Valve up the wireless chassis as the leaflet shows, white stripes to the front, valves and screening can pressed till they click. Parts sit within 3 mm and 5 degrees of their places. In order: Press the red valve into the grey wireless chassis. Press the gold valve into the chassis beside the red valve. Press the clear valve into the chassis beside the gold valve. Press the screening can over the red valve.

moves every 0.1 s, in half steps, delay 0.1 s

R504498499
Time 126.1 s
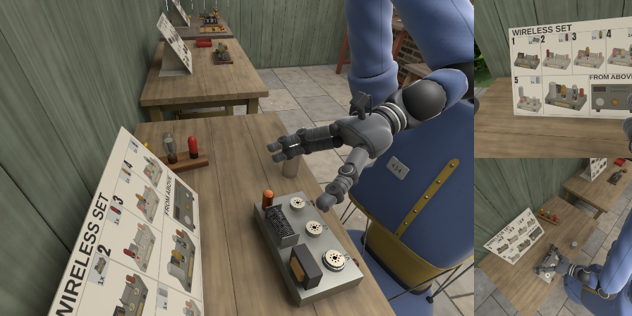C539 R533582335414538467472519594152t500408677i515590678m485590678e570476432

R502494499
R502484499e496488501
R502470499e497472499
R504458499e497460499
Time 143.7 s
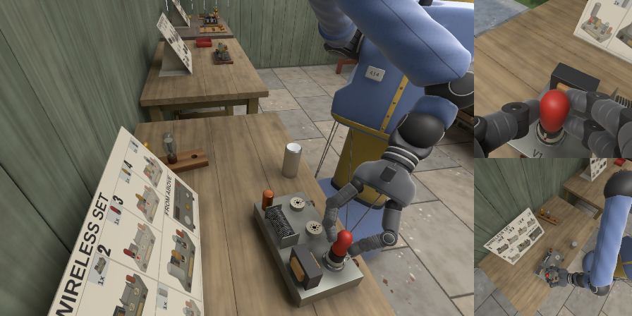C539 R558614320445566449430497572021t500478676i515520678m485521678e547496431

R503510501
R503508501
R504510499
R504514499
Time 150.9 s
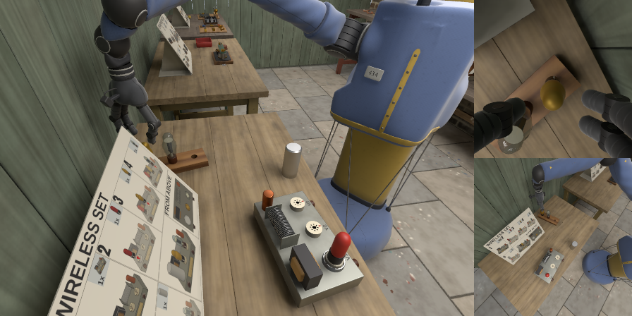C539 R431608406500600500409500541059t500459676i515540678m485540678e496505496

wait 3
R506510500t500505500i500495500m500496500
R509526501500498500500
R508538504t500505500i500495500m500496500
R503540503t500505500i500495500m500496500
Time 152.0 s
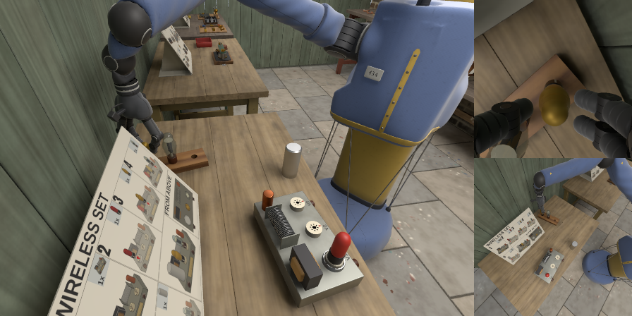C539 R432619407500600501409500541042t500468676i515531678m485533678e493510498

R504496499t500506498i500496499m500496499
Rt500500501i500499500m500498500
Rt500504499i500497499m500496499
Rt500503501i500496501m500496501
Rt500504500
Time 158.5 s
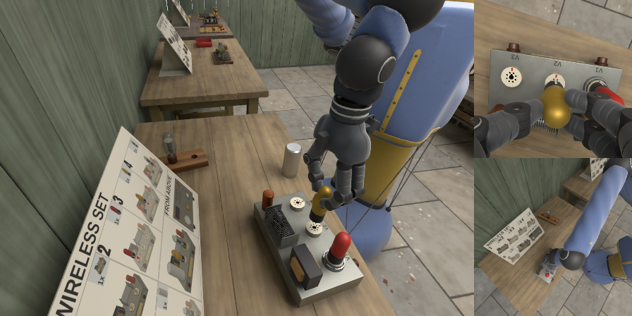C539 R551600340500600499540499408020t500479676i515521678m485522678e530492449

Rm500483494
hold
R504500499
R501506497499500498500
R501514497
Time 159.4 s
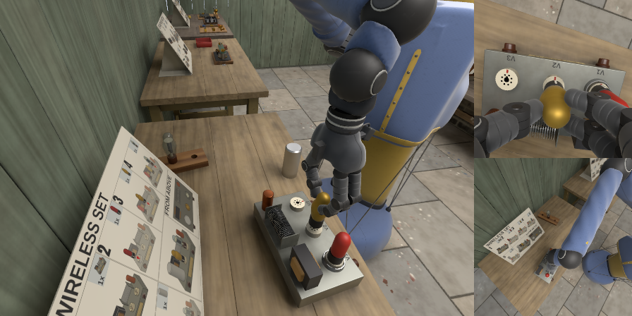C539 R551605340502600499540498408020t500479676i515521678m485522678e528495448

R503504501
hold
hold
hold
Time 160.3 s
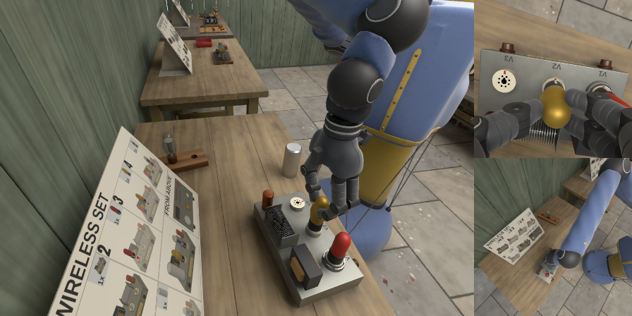C539 R551608340502600498541498409020t500479676i515521678m485522678e527497448

R503506501
R503510501t500523490i500480493m500481493
R502514499t500526488i500478491m500478491
R502518499t500529486i500475490m500476490
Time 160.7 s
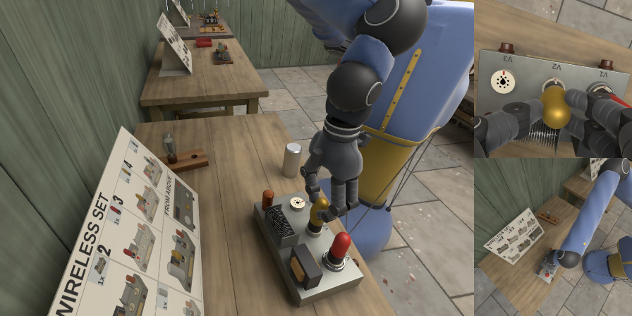C539 R551609340502600498541497409020t500479676i515521678m485522678e527497448

R502522499i500476490
R502498499m500477491
hold
hold
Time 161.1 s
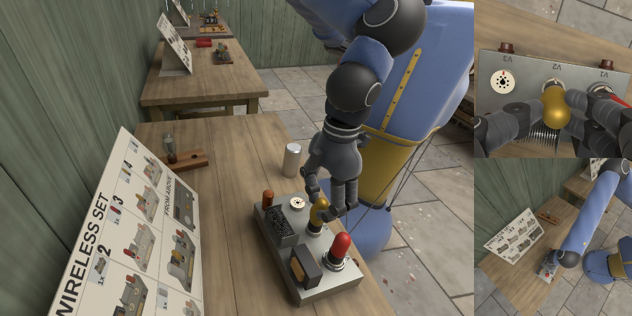C539 R551609340502600498541498409020t500479675i515521678m485521677e527498447

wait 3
R504494499
R504490499
hold
hold
R504494499t500516494i500488496m500488496
R504498499t500500499i500499500m500499500
R504494499t500499500i500501500m500501500
R502492499t500498500i500503500m500503500
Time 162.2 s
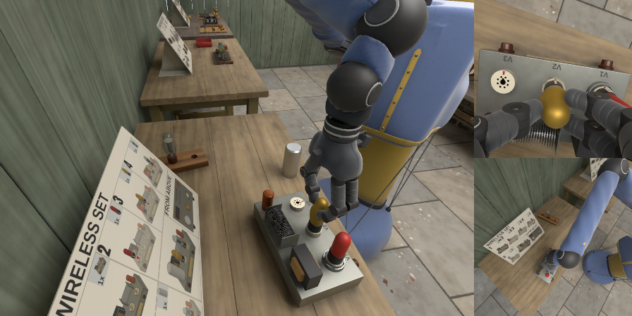C539 R551609340502600499541498409021t500478676i515521678m485522678e527498447

Rt500498500i500504500m500504500
Rt500493500i500509500m500508500
Rt500490500i500510500m500509500
Ri500507500
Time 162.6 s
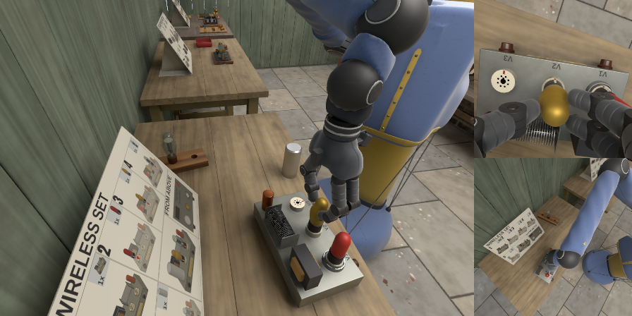C539 R551608340502600498541498409030t500474676i515526678m485526678e527497448

hold
R504494501
R504478501
R501458502t500495500i500505500m500505500
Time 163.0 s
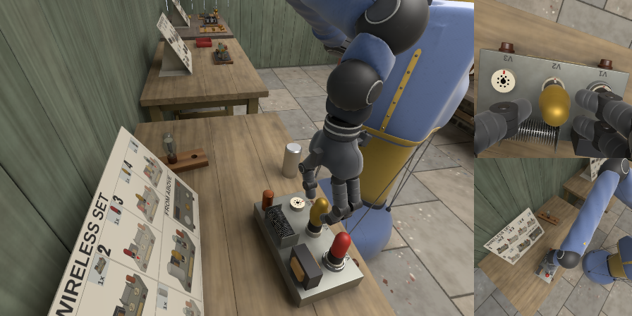C539 R551608340502600498541498409045t500465676i515533678m485533678e527497448

R492444513498498501500t500490500i500510500m500510500
R479440527494496502500e492466542
R463454543486484509500
R455474552478472515500
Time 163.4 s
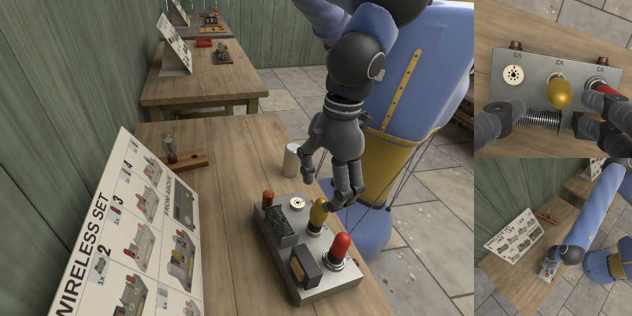C539 R548598343502600496542496409061t500457676i515540678m485541678e527491454

R459486549476468518500
R466490540477466520500
R475492533478462524500e468484579
R477494534481460527500
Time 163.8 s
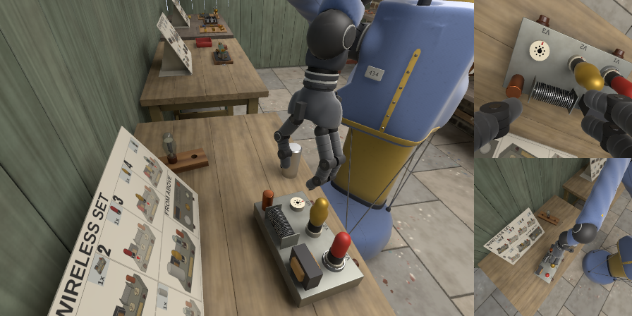C539 R539594352492597479562488422064t500456676i515542678m485543678e517487474

R475494535482460529500
R473496534484462530500
R473496534485464532500
R475496533488464535500e487492559
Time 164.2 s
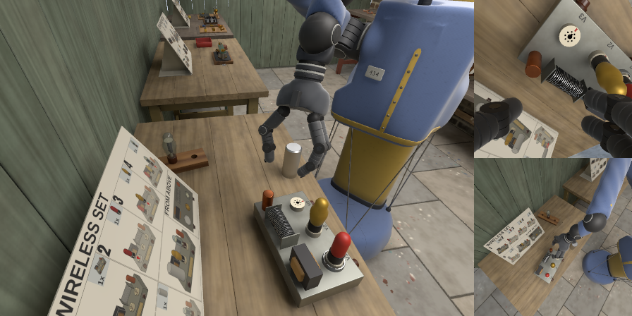C539 R532593359481591462584494445065t500456676i515542678m485543678e512484489

R475496533489466537500e489492554
R477494532491468538500e488498550
R475498533494470540500e487502546
R472498532494470542500e487504544
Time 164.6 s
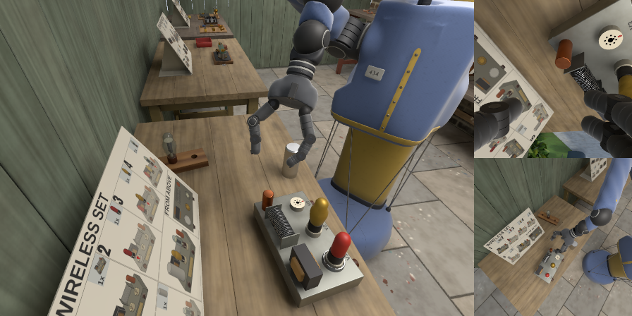C539 R526593365470580448594514468065t500456676i515542678m485543678e510482501

R474498531497470543500e487504540
R473500534499472544500e488506535
R471498536506470546500e473526536
R466498538513470548500e461542542
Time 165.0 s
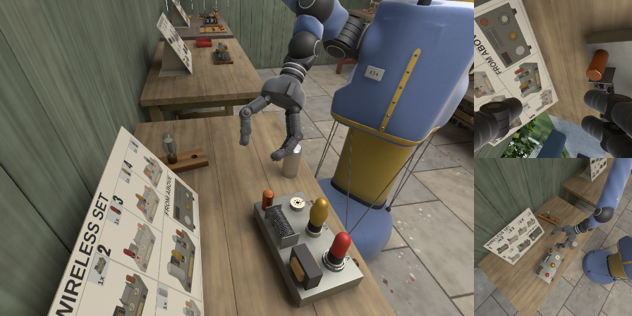C539 R519593372460568438590543488065t500456676i515542678m485543678e508481509

R462500539521470546500
R463500541526470544500
R463496541531468545500e472534544
R463500541535468544500e469540543
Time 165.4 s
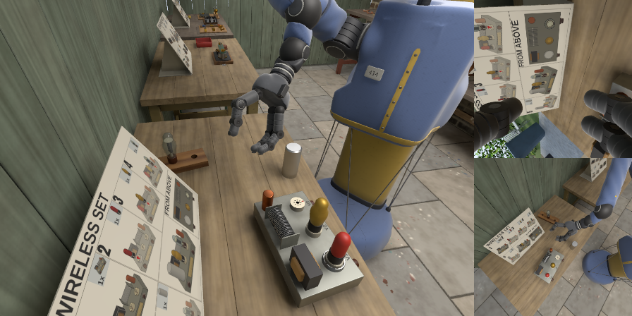C539 R510593380453561436570570515065t500456676i515543678m485543678e503486518

R458504540536470541500e481526541
R459504538536470541500e481530539
R462504539536470541500e471544542
R460508540535468539500e478538543
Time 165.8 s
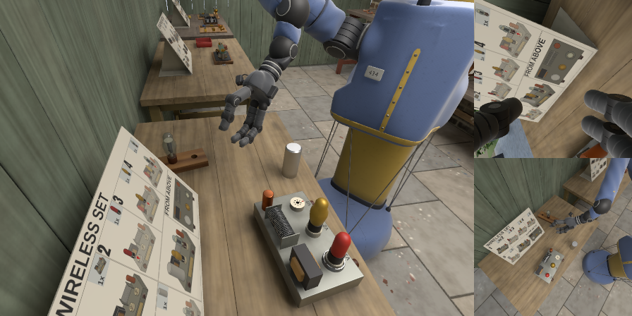C539 R501594389449561440538579548065t500456676i515542678m485543678e498493526

R460512540537468539500e481530546
R460512540537466539500e472554553
R458514540535464537500e470566566
R454516542534462535500
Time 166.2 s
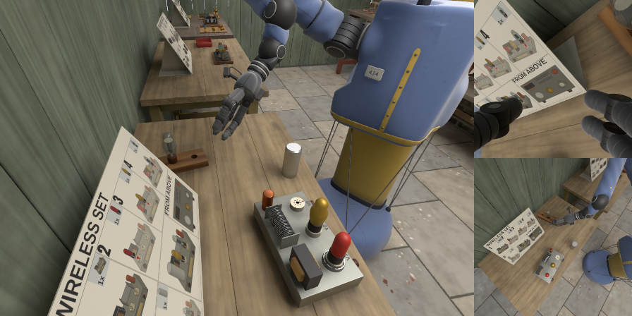C539 R492596397445561443501568573065t500456676i515542678m485543678e494501536

R454514542534460534500
R454516542531458532500
R455516543529456531500
R453516544529454531500e498570607
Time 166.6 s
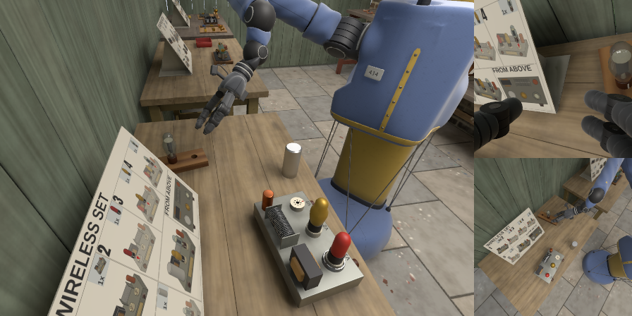C539 R482600406447562442463545581065t500456676i515542678m485543678e490512553

R452514542527454532500e505566603
R454512542522456531500e509570602
R451516545519456528500e511588608
R445520546514458525500e513608609
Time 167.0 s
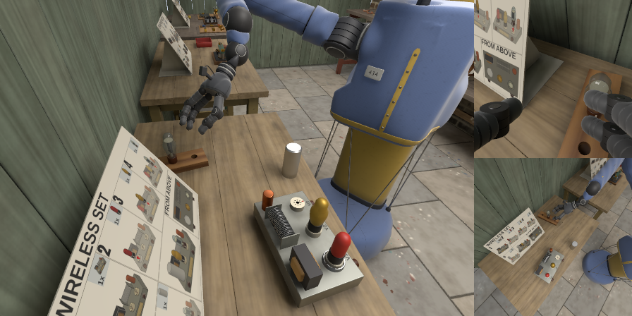C539 R471604415453562437430517570065t500456676i515543678m485543678e491525574

R445522544508466518500e517598593
R451520536504476513500
R463516522502488508500
R476514510501496502500e504532520
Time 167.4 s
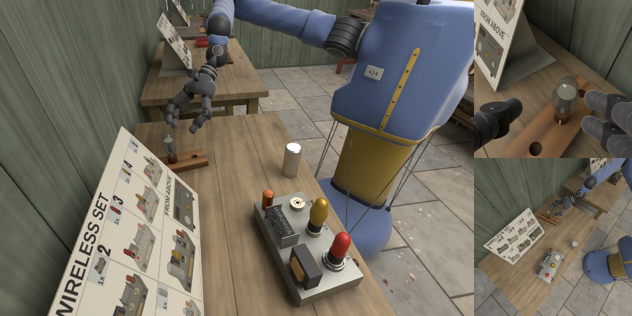C539 R458609424461560431413500550065t500456676i515543678m485543678e494544593

R489508504500498500500
hold
hold
hold
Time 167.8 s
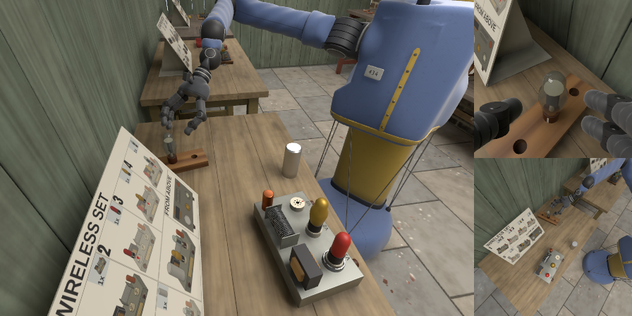C539 R456611425461560430412500548065t500456676i515543678m485543678e494546594

hold
hold
R501496497
R503496497
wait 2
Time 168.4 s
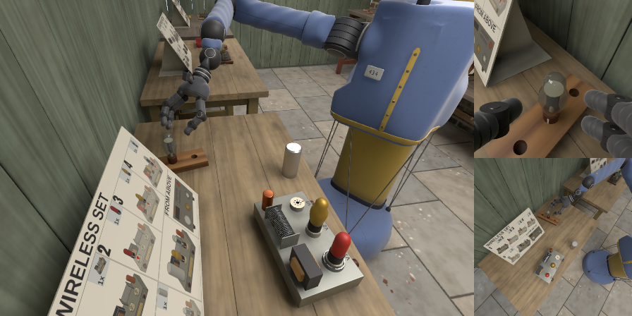C539 R456611425461560430413500548065t500456676i515543678m485543678e494546593

hold
R497504490500502500500
R492514480500504500500
R489522472501504502500t500505500i500496500m500496500
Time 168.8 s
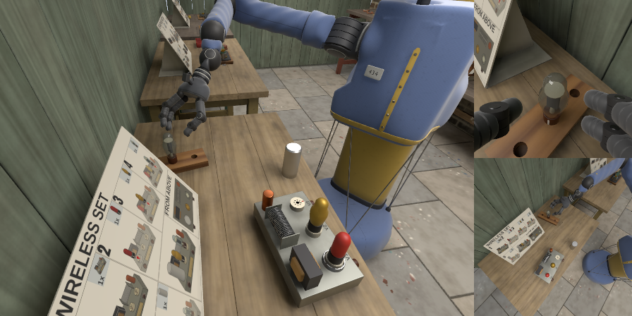C539 R455612424461560431413500549065t500456676i515543678m485543678e493546592

R489524470499504503500t500503500i500497500m500497500
R487524473t500506500i500495500m500495500
R486524475t500515497i500488498m500488498
R492520480500500500500t500501500i500498500m500499500
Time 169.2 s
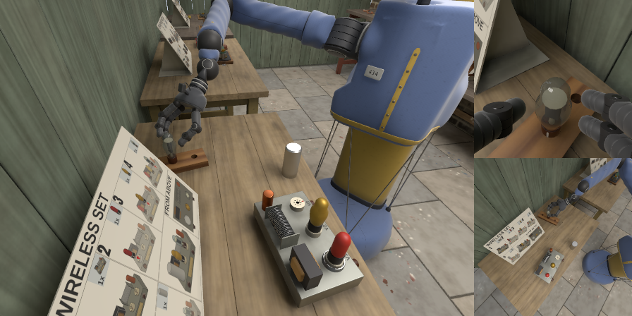C539 R451618418459560431414500551056t500460676i515539678m485539678e490545585

R495512485t500511498i500490498m500491498
R498504494t500496502i500502501m500502501
hold
Rt500494501
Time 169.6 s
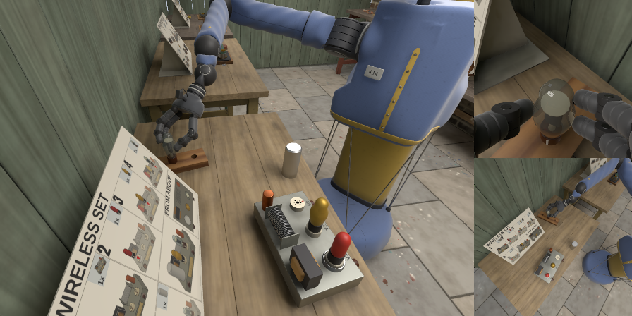C539 R450621415459560431414500551043t500467676i515532677m485533677e488545581

hold
Rt500504500i500496500m500496500
Rt500504500i500495500
Rt500504500i500495500m500495500
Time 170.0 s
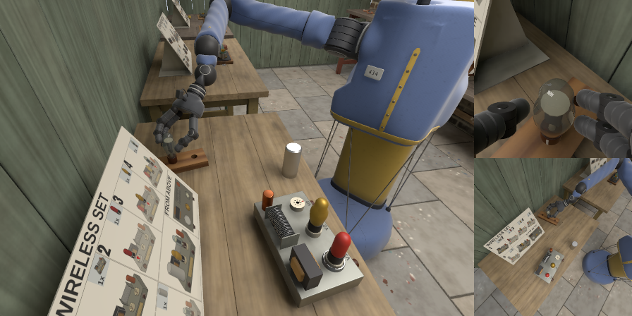C539 R450621415459560431414500551044t500466676i515532678m485533678e488545581

Rt500504500i500495500m500495500
Rt500504500i500495500
Rt500499500i500495500m500501500
Rt500501500i500499500m500499500
Rt500513496i500492497m500490497
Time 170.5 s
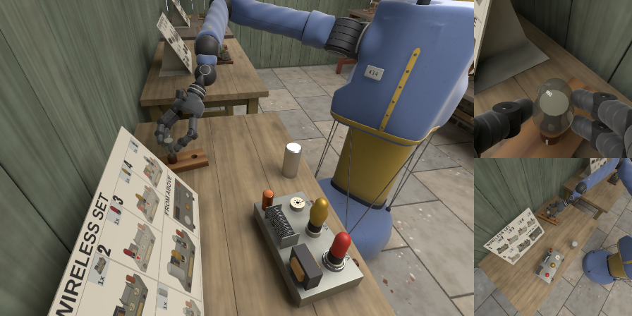C539 R450621415459560431414500551039t500468677i515527678m485531678e488545581

Rt500523492i500485495m500483495
Rt500520494i500486496m500485496
R502494499t500522493i500484495m500483495
R502488499
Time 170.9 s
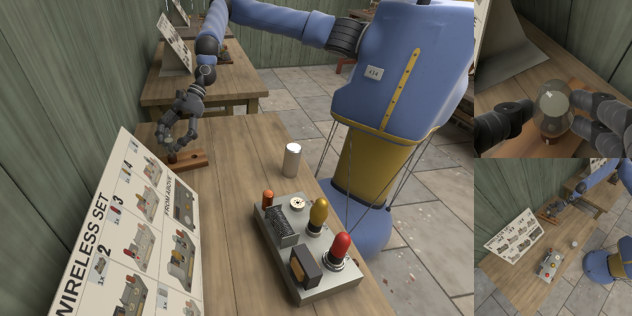C539 R450621415459560431414500551035t500470676i515526678m485529678e488545581

R504478499
R504466499e504490505
R503458501e505484503
R502462499
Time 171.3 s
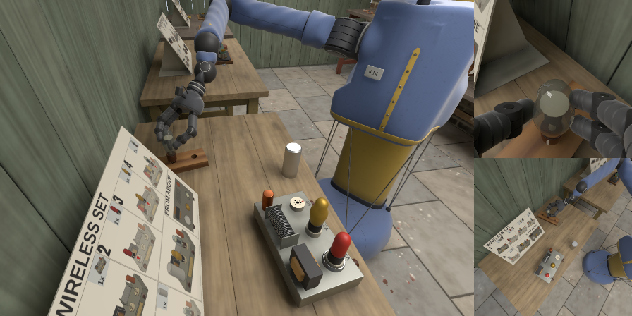C539 R450618415459560431414500551035t500470676i515526678m485529678e489544582

R504472499
R502484499
Rt500524491i500482494m500480494
Rt500523491
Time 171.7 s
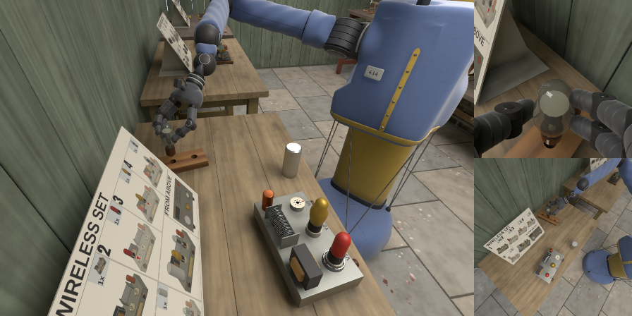C539 R450612415459560431414500551035t500470676i515526678m485529678e489541582

Rt500521493i500484495m500482495
R506494498
R517484495
R532474488
R554468477
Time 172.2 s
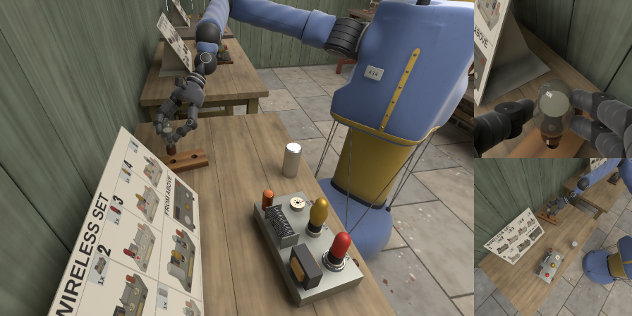C539 R452610414459560431414500551035t500470676i515526678m485529678e489541582

R573468467500502500500
R590470459500506500500e490456442
R598470453500510500500t500522492i500483494m500481494e490438421
R600470452500512500500e493430404
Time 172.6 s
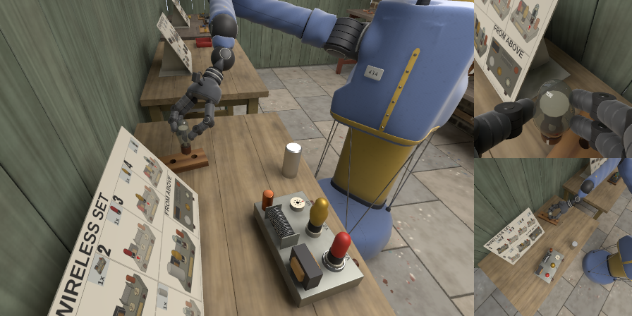C539 R471604406456560433416500555035t500470676i515526678m485529678e487530569

R600472452502514499500t500525490i500481493m500479493e496426392
R599472454502514499500t500528488i500479492m500477492e502424380
R596474453502514499500t500530488i500478492m500475492e506432372
R593474454500514500500e516430369
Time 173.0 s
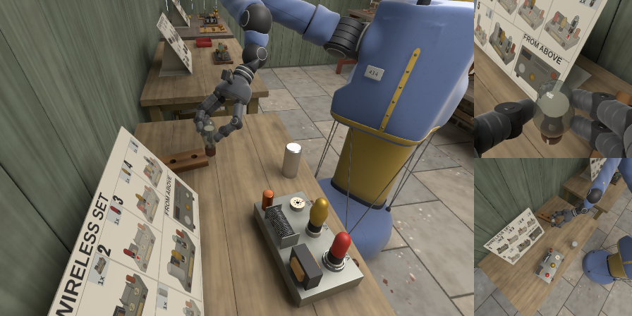C539 R488599397451560437421501561034t500471676i515526677m485529677e487517551

R589472456500514500500e530422363
R586470454502514499500e543418363
R586470452502514499500e553420362
R583474451503514501500e562426363
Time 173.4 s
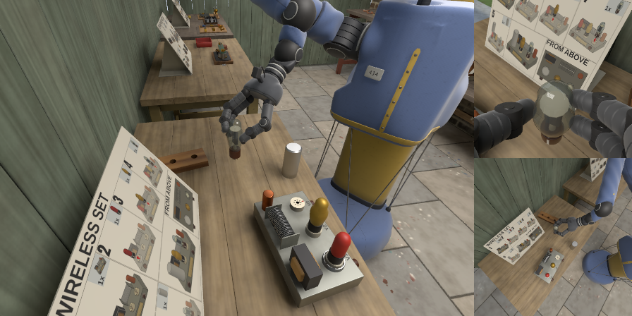C539 R507594388446561442427501569034t500471676i515526677m485529678e494501522

R584480447501514502500e566434364
R583488445502514499500e573448366
R583498443502514499500e575460365
R580508441500514500500e577474365
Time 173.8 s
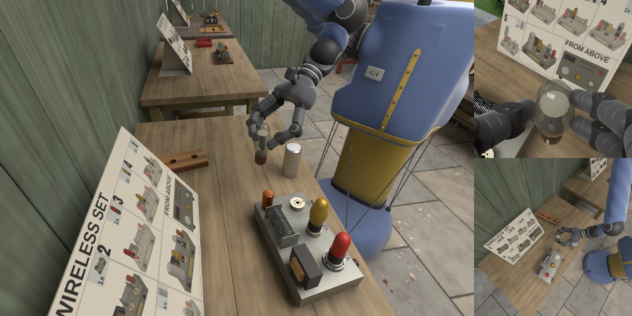C539 R524591377441561448434501575034t500471676i515526677m485529678e509486493

R578520440500512500500e575488372
R576526443500508500500e572500383
R567528452500504500500e578488407
R555528462500502500500t500526490i500481493m500478493e591468428
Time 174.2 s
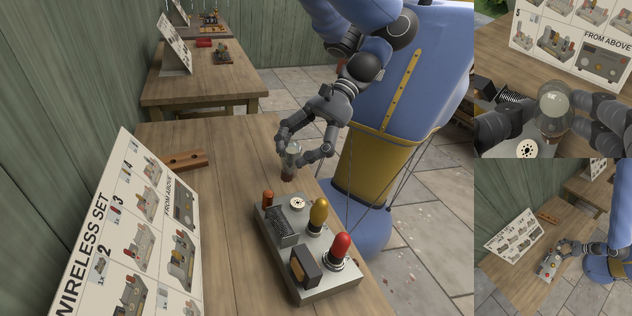C539 R541597364437561453441501580034t500471676i515526677m485529678e531480461

R538526475t500523491i500482494m500480494e586462452
R525522486t500526490i500480493m500478493e568470468
R511512495500500500500t500529488i500478492m500475492e535484485
R504504499e507498496
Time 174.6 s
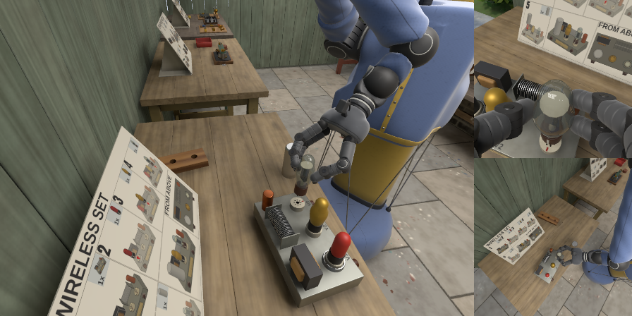C539 R546602360436561453441500581034t500471676i515526677m485529678e545474454

Rm500476492e494504502
Rt500523492i500483495m500480494
Rt500520493i500485495m500482495
R504504499500498500500
